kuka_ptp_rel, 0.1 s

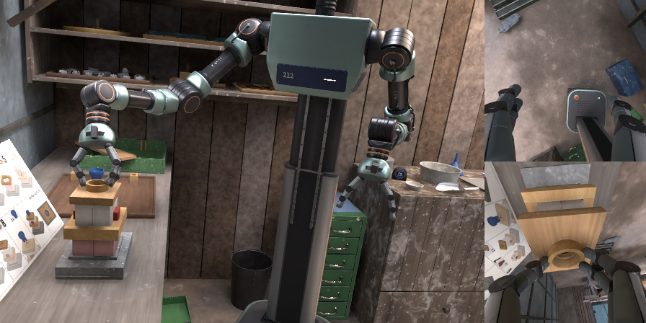R joints 35 27 60 45 -80 -134, 656 -390 1024, 38 32 -87, -52 85 8, 45, tips 0 -31 145, 12 33 147, -12 28 147. L joints -41 8 142 4 -84 97, 271 250 976, 30 0 -95, 0 -100 0, 126, tips 0 75 145, 12 -74 147, -12 -74 147. Torso joints 880. Base. Camera 1428 316 1377, -90 -36 -26, -39 91 10

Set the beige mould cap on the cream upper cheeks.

R: PTP_REL {A1 -0.06, A2 -0.04, A3 -0.37, A4 0.04, A5 0.34, A6 -0.28}
R: GRIP(30.5)
